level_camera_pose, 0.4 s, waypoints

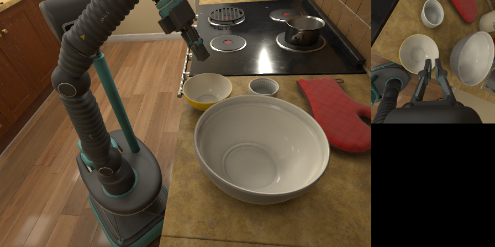R 16 293 533, 48 86 -19, 43 -42 -80, 7. Camera 1383, -6 72 69, 100 9 0
R504573383548586481543458420007

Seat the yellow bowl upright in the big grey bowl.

R493587394544590495561466428044
